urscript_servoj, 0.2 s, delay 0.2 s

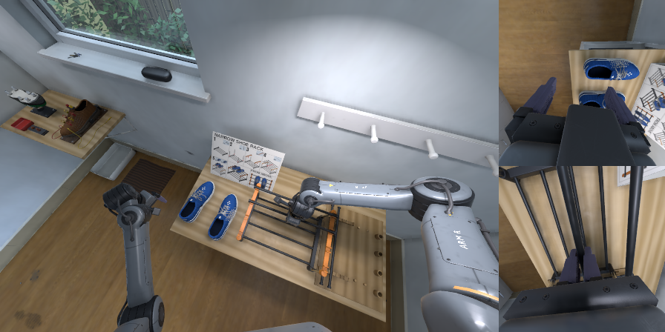R joints 65 44 -108 108 -60 -28 -93, 339 -213 985, 1 0 -100, 89 -47 1, 13. L joints 2 9 9 106 26 -111 19, 419 380 1070, 0 0 -100, 78 -62 0, 94. Torso joints 679. Base. Camera 222 -7 1791, 45 -5 -89, -12 -99 0
servoj([1.1344, 0.7752, -1.8829, 1.8874, -1.0499, -0.4855, -1.6252]) # right
rq_move(219) # right
servoj([0.0340, 0.1620, 0.1495, 1.8441, 0.4476, -1.9331, 0.3239]) # left
rq_move(0) # left
set_torso([0.679])
set_base([0.000, 0.000, 0.0000])

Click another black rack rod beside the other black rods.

servoj([1.1425, 0.7822, -1.8790, 1.9031, -1.0649, -0.4820, -1.6118]) # right
rq_move(174) # right
servoj([0.0337, 0.1612, 0.1494, 1.8434, 0.4477, -1.9321, 0.3238]) # left
set_base([0.000, 0.000, -0.0001])
